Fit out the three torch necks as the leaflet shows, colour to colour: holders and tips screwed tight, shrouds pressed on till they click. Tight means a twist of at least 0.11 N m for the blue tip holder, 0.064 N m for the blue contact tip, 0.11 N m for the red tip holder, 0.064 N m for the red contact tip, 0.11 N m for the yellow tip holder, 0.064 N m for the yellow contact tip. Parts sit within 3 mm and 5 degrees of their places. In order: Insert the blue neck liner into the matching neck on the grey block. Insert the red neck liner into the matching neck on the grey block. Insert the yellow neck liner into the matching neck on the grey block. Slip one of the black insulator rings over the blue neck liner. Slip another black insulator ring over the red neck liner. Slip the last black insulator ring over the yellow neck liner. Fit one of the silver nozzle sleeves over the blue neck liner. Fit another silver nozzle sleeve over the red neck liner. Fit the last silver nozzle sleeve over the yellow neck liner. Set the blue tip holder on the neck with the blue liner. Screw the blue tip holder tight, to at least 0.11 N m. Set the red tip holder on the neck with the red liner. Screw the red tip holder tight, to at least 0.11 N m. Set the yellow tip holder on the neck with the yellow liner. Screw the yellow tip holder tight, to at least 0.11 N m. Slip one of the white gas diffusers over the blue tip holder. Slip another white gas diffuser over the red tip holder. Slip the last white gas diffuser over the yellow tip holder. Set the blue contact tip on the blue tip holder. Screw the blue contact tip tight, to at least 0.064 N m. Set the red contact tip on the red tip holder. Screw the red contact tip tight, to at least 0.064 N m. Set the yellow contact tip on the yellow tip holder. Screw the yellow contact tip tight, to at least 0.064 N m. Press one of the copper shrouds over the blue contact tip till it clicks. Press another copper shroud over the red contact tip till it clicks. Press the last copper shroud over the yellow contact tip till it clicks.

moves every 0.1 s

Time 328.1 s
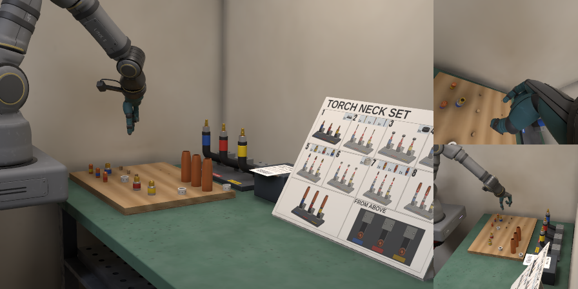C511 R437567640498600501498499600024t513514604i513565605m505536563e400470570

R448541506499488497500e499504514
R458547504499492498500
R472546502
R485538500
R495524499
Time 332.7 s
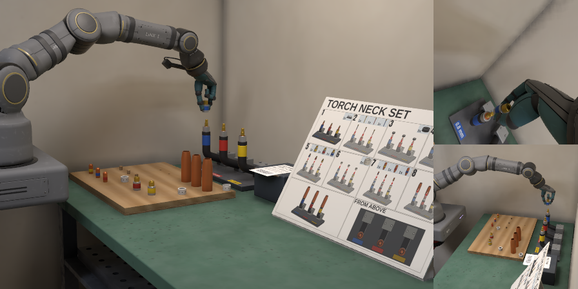C511 R490554671500600499566501575007t513525604i513551605m506538553e415501600

R503514500
hold
hold
hold
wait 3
R501500498
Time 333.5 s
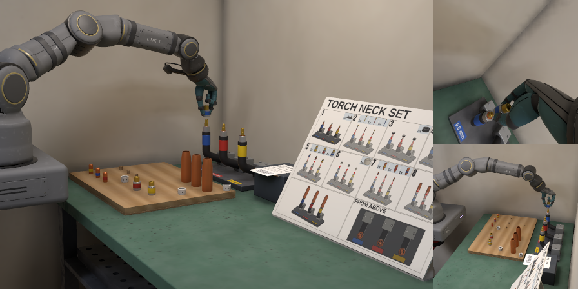C511 R491557672500600500566500575007t513525604i513551605m506538553e416502600

hold
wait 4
R501500499
R501501499
R501502499
R500503499
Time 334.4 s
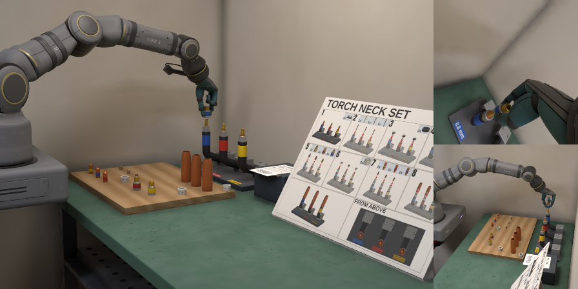C511 R491558671500600500566500575007t513525604i513551605m506538553e416503600

R500503499
R500503499
R500502500
R500503499
hold
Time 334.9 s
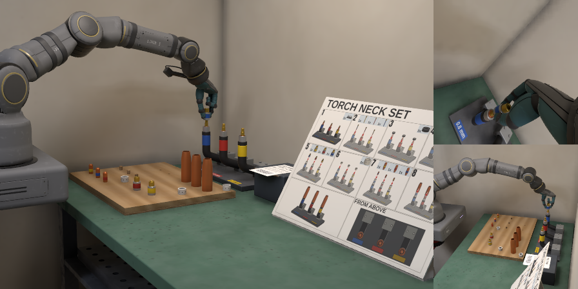C511 R491559671500600500566500575007t513525604i513551605m506538553e416503600

R500502499
R500502500
R500504499
R501504499
R501503499
